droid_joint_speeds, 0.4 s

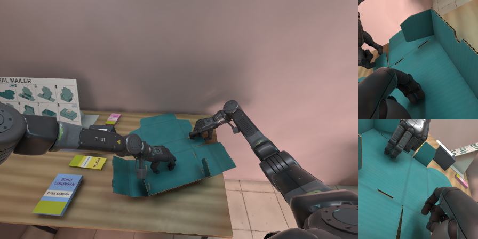R joints 36 35 -17 61 87 -86 -84, 503 -295 15, 5 22 -97, 19 95 23, 32, tips 15 14 108, 16 78 107, 6 44 74, -10 40 66, -21 39 60. L joints 98 2 -137 85 -26 12 121, 410 -85 17, 0 0 -100, -4 100 0, 39, tips 16 -18 124, 24 -73 125, 6 -73 125, -10 -41 61, -22 -40 55. Torso joints 335. Base. Camera 75 -32 613, 69 -25 -68, -34 -94 0

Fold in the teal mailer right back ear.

[-0.18, 0.02, 0.21, 0.26, 0.15, 0.15, 0.22, 0.73, 0.002, 0.003, -0.002, 0.000, 0.000, 0.000, 0.000, 0.000, 0.000, 0.000, 0.000, 0.000, 0.000, 0.000, 0.000, 0.00, 0.00, 0.00, 0.00, 0.00, 0.00, 0.00, 0.58, 0.000, 0.003, 0.001, 0.000, -0.005, 0.003, 0.000, -0.003, 0.000, 0.001, 0.001, 0.006, 0.001, 0.000, 0.003, 0.000, 0.000, 0.000, 0.000]
